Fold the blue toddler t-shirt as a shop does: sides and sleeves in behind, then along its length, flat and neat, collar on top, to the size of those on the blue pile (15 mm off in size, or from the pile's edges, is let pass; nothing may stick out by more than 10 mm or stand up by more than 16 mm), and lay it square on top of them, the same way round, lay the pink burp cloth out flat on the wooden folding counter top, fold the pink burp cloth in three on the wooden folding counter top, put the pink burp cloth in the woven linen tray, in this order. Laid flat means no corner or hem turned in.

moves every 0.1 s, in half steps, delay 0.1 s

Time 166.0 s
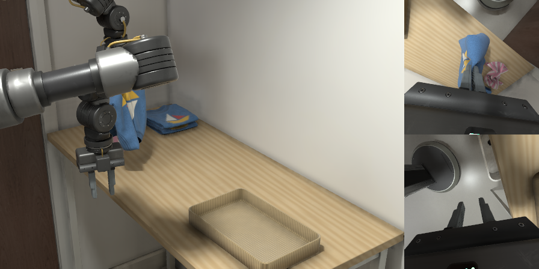C523 R437681569500600500593500538033e475582532 L439641662506600504419502559004e375552668

L528504488506540499500
L525504489506540499500e519512484
L523504492506540499500e518514488
L522506496503540500500e518514488
L524508497503540500500e515514489
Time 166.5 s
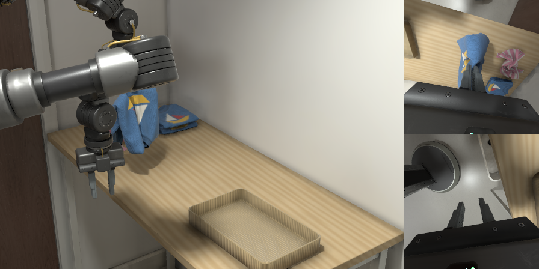C523 R437680569500600500593500538033e475582532 L447643659508600506445499584004e380555663

L522510496504542501500e516516487
L522510496504542501500e516514484
L521510498504540501500e515518489
L521512498506540499500e517520490
L520516499507540500500e517524493
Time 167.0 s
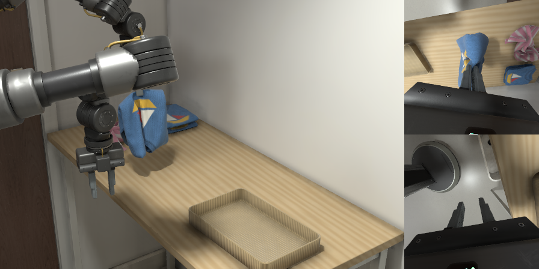C523 R437681569500600500593500538033e475582532 L452645659509599506478496598004e384558659

L520516499507540500500e517522490
L521518498504540501500e517524490
L523518499504540501500e515524489
L522516501506540502500e518530488
L520518499507540500500e517528490
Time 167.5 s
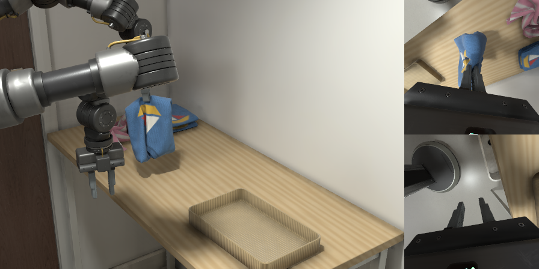C523 R437681569500600500593500538033e475582532 L458649658511599507514491599004e389565657

L518518498507542500500e514524490
L517518500506540502500e513524489
L516516502506540502500e514528490
L516516502506540502500
L516516502507540500500e511520491
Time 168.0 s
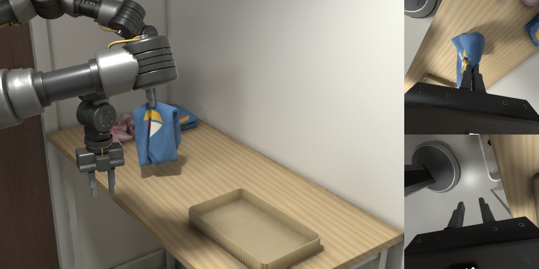C523 R437680569500600500593500538033e475582532 L463654658512599509547486587004e392572654

L514514500506540502500e510520490
L513514499506538502500e510520490
L513510499506534502500e507516490
L510510500504528501500
L507508500504520501500
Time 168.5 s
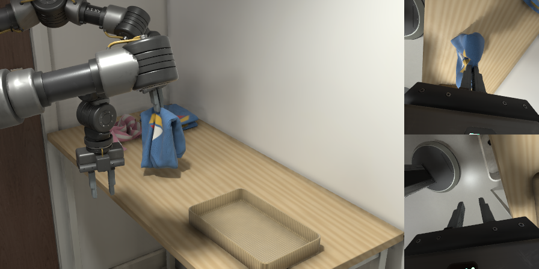C523 R437680569500600500593500538033e475582532 L467658659514599510574483565004e395577651

L504504501503512500500
hold
L500498500
hold
hold
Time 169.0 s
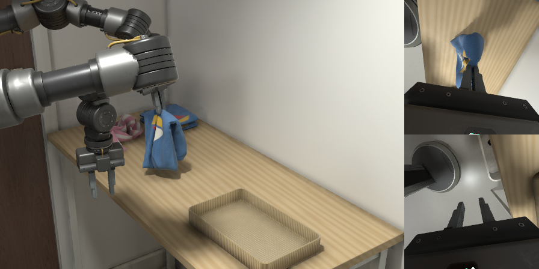C523 R437681569500600500593500538033e475582532 L468659659515598510580482557004e395577651

hold
hold
hold
hold
hold
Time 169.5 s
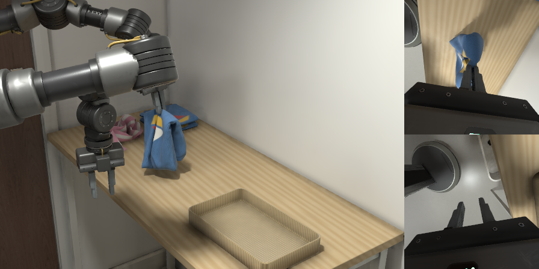C523 R437681569500600500593500538033e475582532 L468659659515598510580482558004e395577651

hold
L480510486
L459522471
L440534460
L432546454499500502500
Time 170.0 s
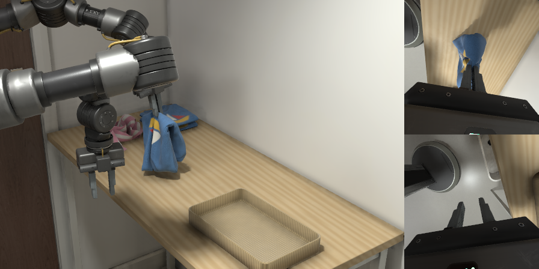C523 R437681569500600500593500538033e475582532 L464661656515598511580482557004e394576655

L433558453498500503500
L436566455497502505500
L445570461495502507500
L448572463494500508500
L453572466494500508500
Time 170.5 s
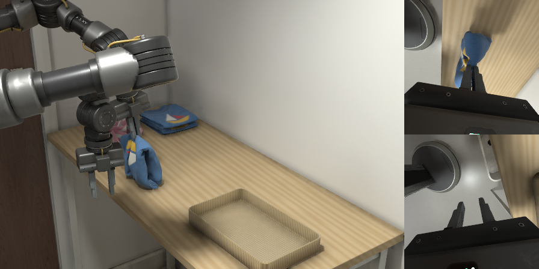C523 R437681569500600500593500538033e475582532 L448676645512599509580485557004e390580664

L456572469494500508500
L459570471494500508500
L462566473494500508500
L467558477494500508500
L472552480494500508500
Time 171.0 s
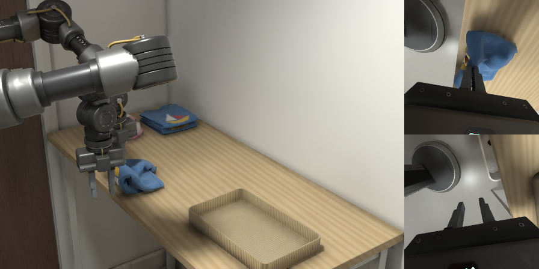C523 R437680569500600500593500538033e475582532 L437694637505600504581493558004e392592665

L479540485495500507500
L484532488497502505500
L489522492
L492514494499500502500
hold
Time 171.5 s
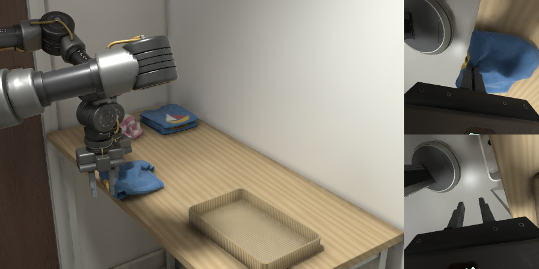C523 R437681569500600500593500538033e475582532 L432704633500600500581499558004e393600665

L497502500
hold
hold
hold
L500500500500500500516
hold
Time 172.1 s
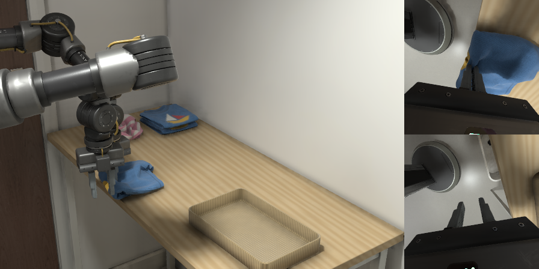C523 R437681569500600500593500538033e475582532 L432705633500600500581500558004e392601665

hold
hold
hold
hold
L500498500500500500515
hold
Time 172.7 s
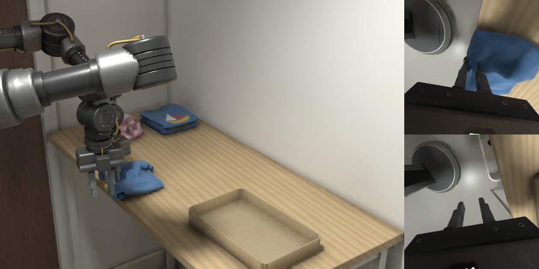C523 R437681569500600500593500538033e475582532 L432705633500600500581500558027e392601665

L500492500500500500506
L498484499
L500470500
L500460500
L500462500
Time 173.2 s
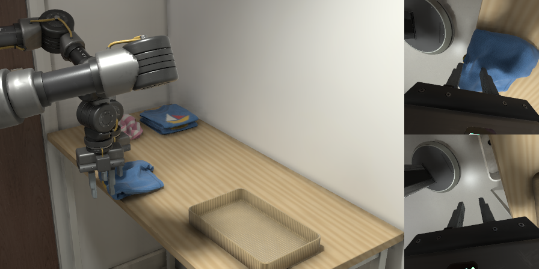C523 R437681569500600500593500538033e475582532 L432701633500600500581500558040e392598665

hold
hold
hold
hold
R506500509501496498497 L501496506500490500500
